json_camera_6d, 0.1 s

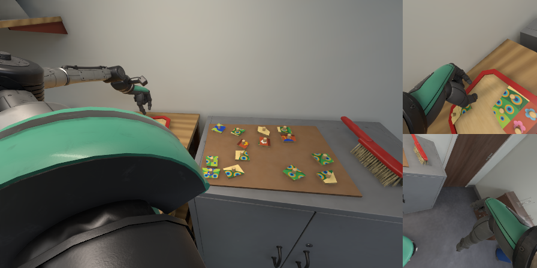R 406 224 -90, 7 80 60, 86 -35 37, 96, tips 15 -12 123, 21 106 124, 4 106 125, -13 107 122, -28 104 102. L -250 -112 787, 7 79 60, -28 60 -75, 16, tips 15 -25 125, 15 -68 125, 6 -45 72, -10 -41 65, -22 -40 59. Base. Head 60 35. Camera 1358, -7 -80 -60
{"right": {"position": [0.406, 0.224, -0.090], "rotation": [-0.499, -0.489, 0.715, 0.864, -0.345, 0.366], "gripper": 0.096, "thumb": [0.015, -0.012, 0.123], "index": [0.021, 0.106, 0.124], "middle": [0.004, 0.106, 0.125], "ring": [-0.013, 0.107, 0.122], "little": [-0.028, 0.104, 0.102]}, "left": {"position": [-0.250, -0.112, 0.787], "rotation": [0.958, 0.118, -0.260, -0.278, 0.596, -0.754], "gripper": 0.016, "thumb": [0.015, -0.025, 0.125], "index": [0.015, -0.068, 0.125], "middle": [0.006, -0.045, 0.072], "ring": [-0.010, -0.041, 0.065], "little": [-0.022, -0.040, 0.059]}, "base": [0.000, 0.000, 0.000], "head": [1.049, 0.606]}

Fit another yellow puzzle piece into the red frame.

{"right": {"position": [0.406, 0.224, -0.090], "rotation": [-0.499, -0.490, 0.715, 0.864, -0.345, 0.366], "gripper": 0.096, "thumb": [0.015, -0.012, 0.123], "index": [0.021, 0.106, 0.124], "middle": [0.004, 0.106, 0.125], "ring": [-0.013, 0.107, 0.122], "little": [-0.028, 0.104, 0.102]}, "left": {"position": [-0.197, -0.108, 0.776], "rotation": [0.940, 0.154, -0.306, -0.336, 0.587, -0.736], "gripper": 0.016, "thumb": [0.015, -0.025, 0.124], "index": [0.015, -0.068, 0.125], "middle": [0.006, -0.045, 0.072], "ring": [-0.010, -0.040, 0.065], "little": [-0.021, -0.039, 0.059]}, "base": [0.000, 0.000, 0.000], "head": [1.048, 0.606]}
